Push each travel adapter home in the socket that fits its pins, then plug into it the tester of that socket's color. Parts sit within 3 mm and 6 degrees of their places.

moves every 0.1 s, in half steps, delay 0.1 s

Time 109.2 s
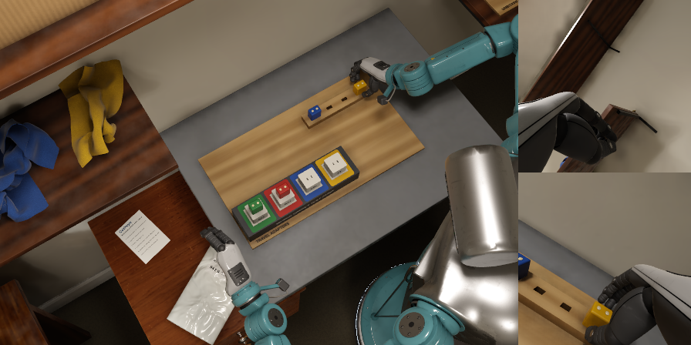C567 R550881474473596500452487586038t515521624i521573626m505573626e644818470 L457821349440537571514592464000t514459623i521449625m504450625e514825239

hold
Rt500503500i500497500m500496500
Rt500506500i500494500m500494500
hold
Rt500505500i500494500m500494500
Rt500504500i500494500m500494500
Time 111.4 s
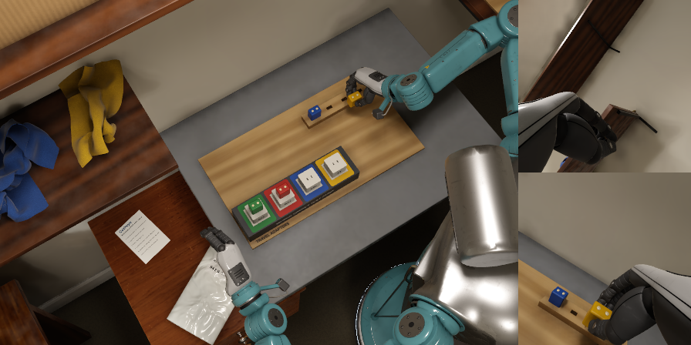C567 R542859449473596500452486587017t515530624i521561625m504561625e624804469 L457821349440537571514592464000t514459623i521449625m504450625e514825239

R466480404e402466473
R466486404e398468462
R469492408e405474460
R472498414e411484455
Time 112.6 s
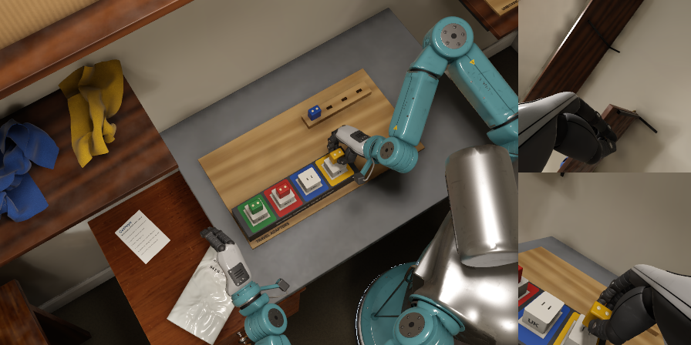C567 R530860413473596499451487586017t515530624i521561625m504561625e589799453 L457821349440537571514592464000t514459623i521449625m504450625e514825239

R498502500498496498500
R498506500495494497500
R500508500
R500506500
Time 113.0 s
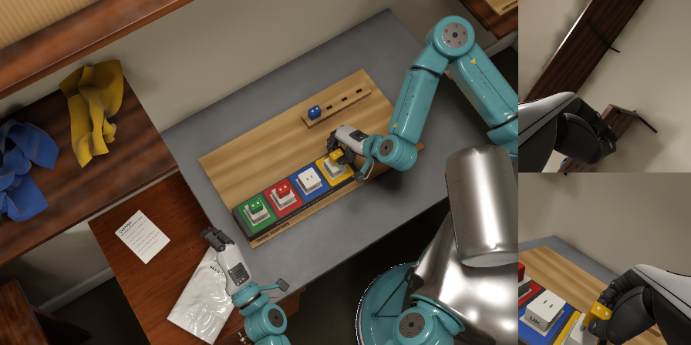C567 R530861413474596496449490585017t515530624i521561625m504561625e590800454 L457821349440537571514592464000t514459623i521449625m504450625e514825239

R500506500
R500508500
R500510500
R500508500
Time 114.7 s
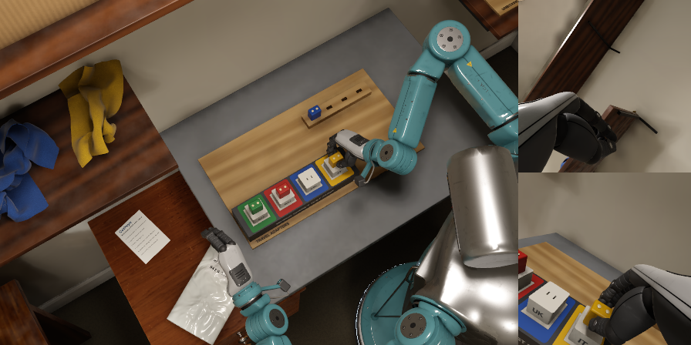C567 R530867413472596497449488585015t516531624i521561625m508561625e589804455 L457821349440537571514592464000t514459623i521449625m504450625e514825239

R498506500e497496496
R498504500499498496500e500496498
R498506500e500498500
hold
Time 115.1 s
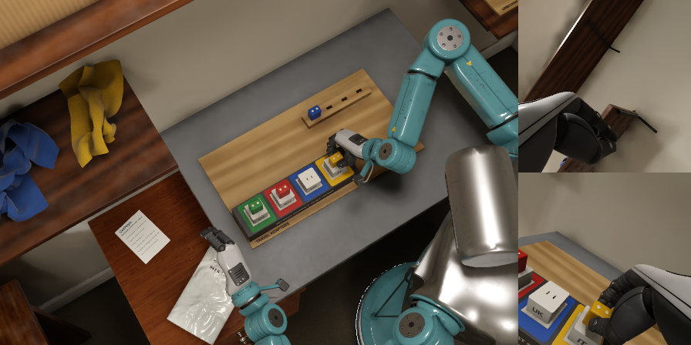C567 R530866413474597496448490585015t516531624i521561625m508561625e589803455 L457821349440537571514592464000t514459623i521449625m504450625e514825239

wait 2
R498502500t502527489i499483493m498491496
R498498500t500501500i500499500m500499500
Rt500499500i500501500m500501500
Rt500499500i500502500m501502500
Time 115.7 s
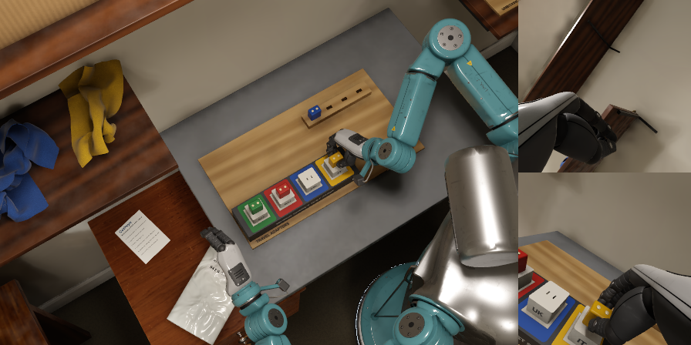C567 R530866413475597496448490585018t516529624i521562625m507562625e589803455 L457821349440537571514592464000t514459623i521449625m504450625e514825239

Rt500499500i500502500m501502500
Ri500502500m501503500
Rt500493500i500508500m499508500
Rt500491500
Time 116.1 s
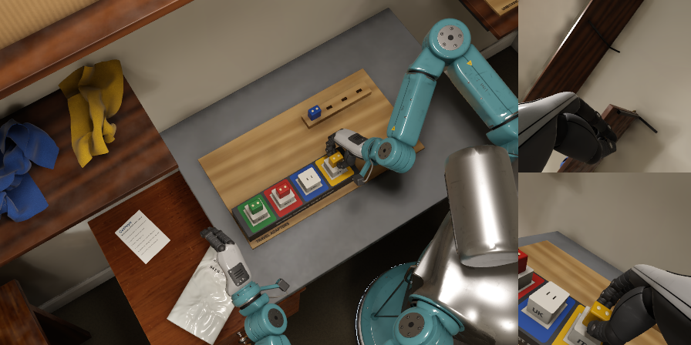C567 R530866413474597496448490585023t516527624i522565625m508565625e589803455 L457821349440537571514592464000t514459623i521449625m504450625e514825239

Rt499494500m499506500
Rt499498500i500503500m497503500
Rt499501500
R500488500t500501500
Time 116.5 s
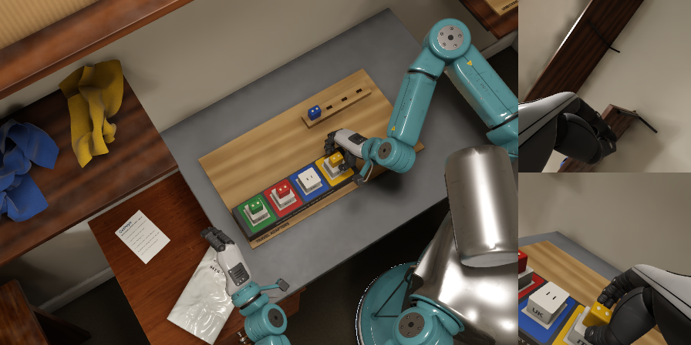C567 R530866413474597496448490585037t515520624i522572625m505572625e589803455 L457821349440537571514592464000t514459623i521449625m504450625e514825239

R500468500
R497448509
R492436526498502500500
R487448551496502503500e551480523 Lt502497500i499503499
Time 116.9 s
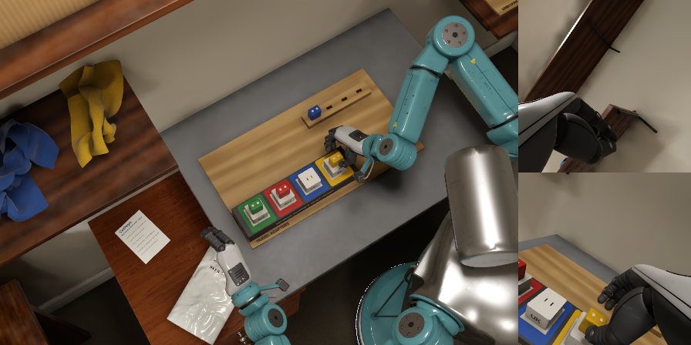C567 R530858414474597496448490585037t515521624i522572625m504573625e593798456 L457821349440537571514592464000t514459623i521449625m504450625e514825239

R479476577496502503500e556498530
R474500592498502502500e555516535 Lt501498500i500503500
R473516598e548526532
R474526594500502502500e537532524
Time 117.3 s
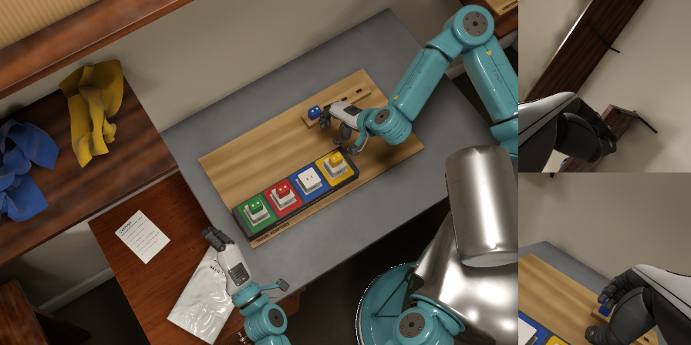C567 R525854430473596494449491586037t515521624i522572625m504573625e604800462 L457821349440537571514592464000t514459624i521449626m504450625e514825239

R476534592502504502500e528530519
R476538582504504501500e517526513
R480540571506502501500
R485542553506502501500
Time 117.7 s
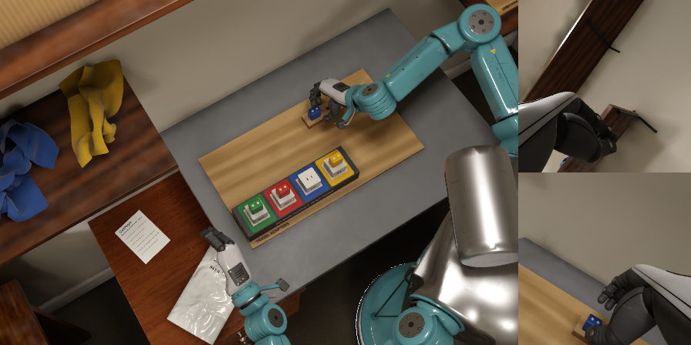C567 R520861448472596496451489587037t515521624i522572625m504573625e608806465 L457821349440537571514592464000t514459624i522450626m504450625e514825239

R490542534506502501500 Li500502499
R495532519
R497516507502500500500
hold
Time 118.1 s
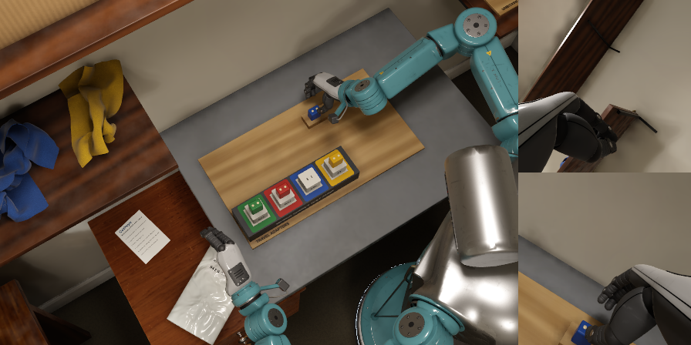C567 R518868455472596500452486587037t515521624i522572625m504573625e607810466 L456821349440537571514592464000t514459624i522450625m504450625e514825239

R500500498
hold
R500504500t500499500i500501500m500501500
R502520500500502500500 Lt501497499
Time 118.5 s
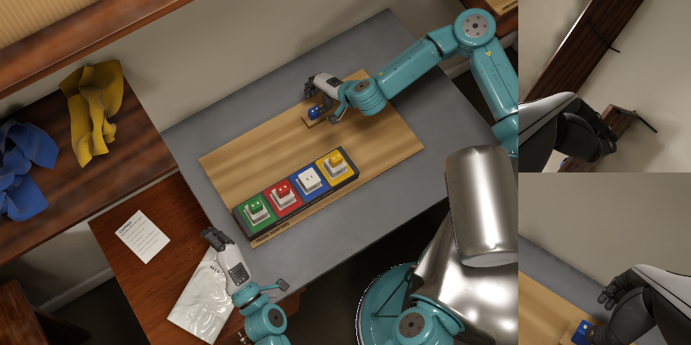C567 R518869455473596500452486586037t515521624i522573625m504573625e607810466 L457821349440537571514592464000t514459624i522450625m504450625e514825239

R502540498498504500500 Li499503499
R500550498e487520498
R500546500
R500536500 Li500502499
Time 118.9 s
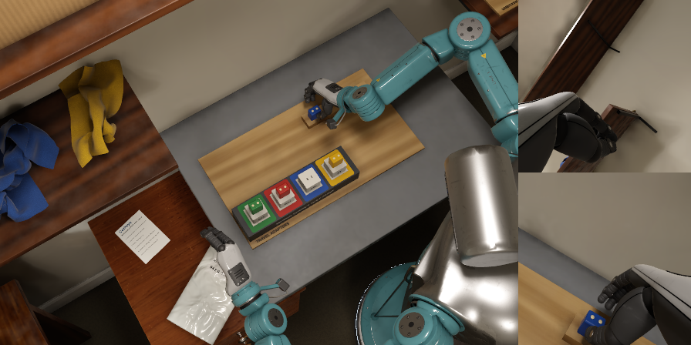C567 R518878455472596500453487587038t515520624i522573625m504574626e605814466 L457821349440537571514592464000t514459624i521450625m504450625e514825239

R500526500
R500514500
Lt501498499
hold
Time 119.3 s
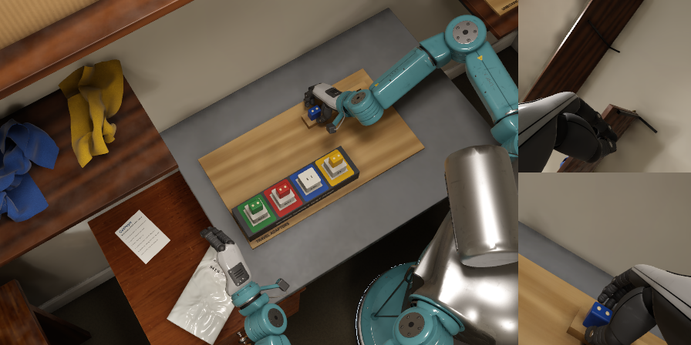C567 R518881455472596500453487587038t515520624i522573625m504574626e605816466 L457821349440537571514592464000t514459623i522449625m504450625e514825239

hold
Rt500505500i500495500m500495500
hold
Rt500505500i500495500m500495500 Lt501497500i499503499
Rt500504500i500495500m500494500
Rt500504500i500495500m500494500
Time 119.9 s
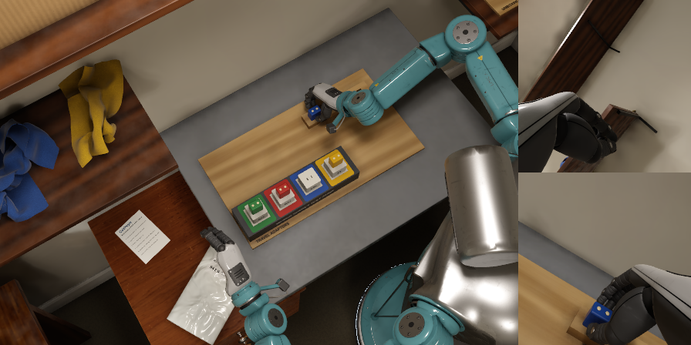C567 R518881455472596500453487587027t515526624i522567625m504567626e605816466 L457821349440537571514592464000t514459624i521450625m504450625e514825239

Rt500504500i500495500m500494500
R500502500t500504500i500495500m500494500
Rt500499500i500495500m500497500 Lt501498499i500502499
Rt500503499i499498499m500498499
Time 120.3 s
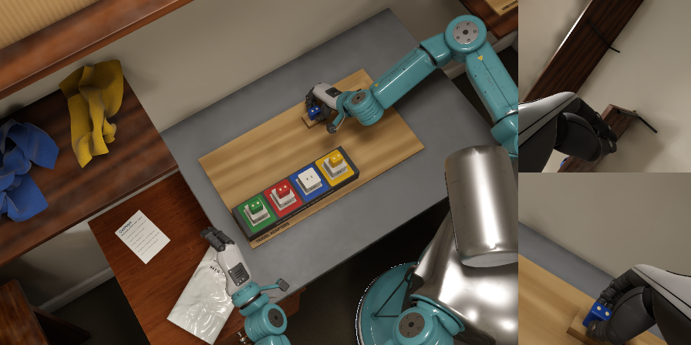C567 R518881455472596500453487587020t515528625i522562626m504562626e605816466 L457821349440537571514592464000t514458624i521449625m504450625e514825239

Rt501511497i499494498m500497498
Rt501519494i499491496m500495497
Rt501521493i499489496m500494497
R500488500t501520494i500488496m500493497
